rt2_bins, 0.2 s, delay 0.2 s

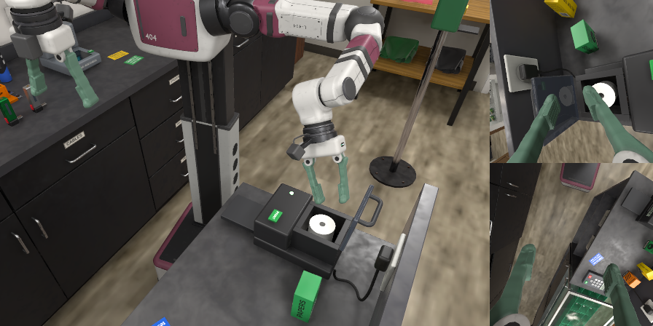R 527 32 426, 0 0 -100, 0 100 0, 100. L 390 522 208, 43 39 -81, -6 -89 -46, 37. Camera 957 539 770, -71 -26 -66, -35 94 0

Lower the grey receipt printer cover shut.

0 128 128 128 128 128 128 0 128 146 133 129 129 127 162
